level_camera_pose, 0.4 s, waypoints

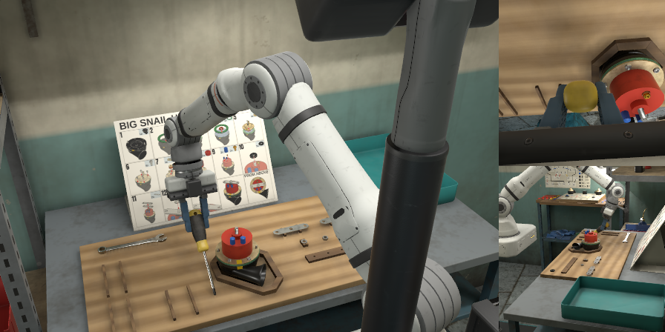R -132 719 985, 11 94 -32, 94 0 35, 32. Base. Camera 1704, -1 50 87, 100 1 0
R467680496511594468594500535032 B500500500

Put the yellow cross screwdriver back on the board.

R465691503506598484594500534025
